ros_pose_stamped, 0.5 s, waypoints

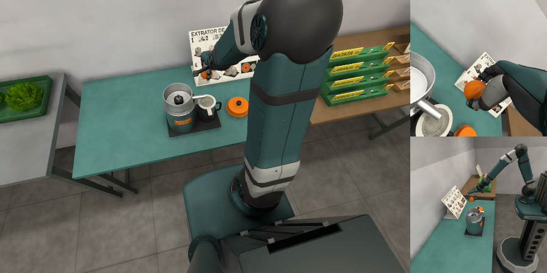R 592 1 282, 17 -1 -99, 99 -2 17, 46, tips 15 16 124, 21 78 125, 4 77 125. Base. Head -14 63. Camera 1 157 848, 44 -11 -89, -25 -97 0
pose: {position: {x: 0.5924, y: 0.0014, z: 0.2820}, orientation: {x: 0.711, y: 0.698, z: 0.056, w: 0.062}}
gripper: {position: 0.0464}
thumb: {thumb_x: 0.0149, thumb_y: 0.0164, thumb_z: 0.1243}
index: {index_x: 0.0210, index_y: 0.0782, index_z: 0.1253}
middle: {middle_x: 0.0037, middle_y: 0.0775, middle_z: 0.1254}
base: {forward: 0.0000, left: 0.0000, turn_left: 0.000}
head: {pan: -0.248, tilt: 1.098}

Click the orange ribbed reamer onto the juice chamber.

pose: {position: {x: 0.5501, y: 0.1346, z: 0.2697}, orientation: {x: 0.618, y: 0.786, z: -0.002, w: 0.000}}
gripper: {position: 0.0313}
thumb: {thumb_x: 0.0160, thumb_y: 0.0358, thumb_z: 0.1212}
index: {index_x: 0.0203, index_y: 0.0638, index_z: 0.1231}
middle: {middle_x: 0.0040, middle_y: 0.0707, middle_z: 0.1241}
base: {forward: 0.0000, left: 0.0000, turn_left: 0.001}
head: {pan: -0.241, tilt: 1.096}
